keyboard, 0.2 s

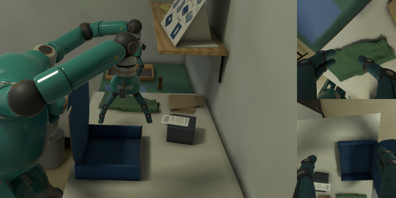R -54 503 910, 0 100 0, -100 0 0, 126, tips 0 -75 146, 12 74 147, -12 74 147. L -55 622 1627, -1 100 0, 73 0 -69, 48, tips 0 33 145, 12 -32 147, -12 -32 147. Base. Camera 765, 2 43 90, 100 -4 0

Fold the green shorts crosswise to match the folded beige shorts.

L> x1 B 0 -5 0.0
